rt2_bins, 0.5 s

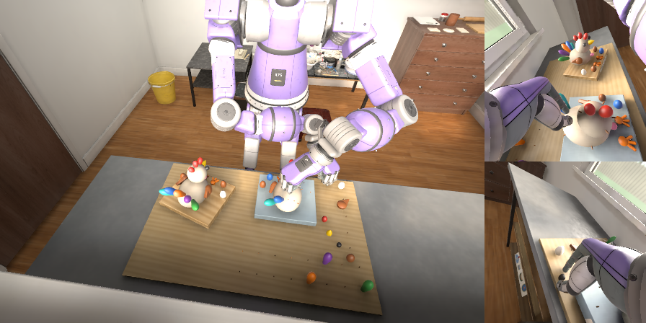R 284 206 24, 0 0 -100, 74 67 1, 10, tips 15 29 124, 15 66 125, 6 43 74, -10 40 66. L 425 68 139, -12 0 -99, -49 87 6, 0, tips 15 -36 124, 16 -58 126, 6 -44 74, -10 -40 66. Base. Camera 911 -11 728, -69 -10 -72, -14 99 0

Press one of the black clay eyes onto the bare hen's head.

0 128 128 129 128 128 128 255 128 132 128 129 123 128 128 128 128 128 128 128 128 128 128 128 128 128 255 128 128 128 128 128 128 128 128 128 128 128 128 128 128 128
